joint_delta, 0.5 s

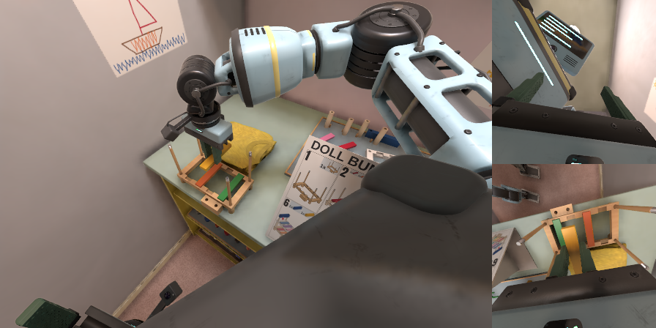R joints 124 31 -107 97 -81 78 -52, 508 -139 165, 0 0 -100, 90 44 0, 21. L joints 0 6 -28 125 164 -72 26, 224 92 306, 0 -20 98, 76 63 13, 110. Torso joints 443. Base. Head -30 50. Camera 158 -38 552, 56 -32 -76, -50 -87 0

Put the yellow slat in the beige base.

R415476447469425410510479 L502500499505499504501500 T498 B500500500
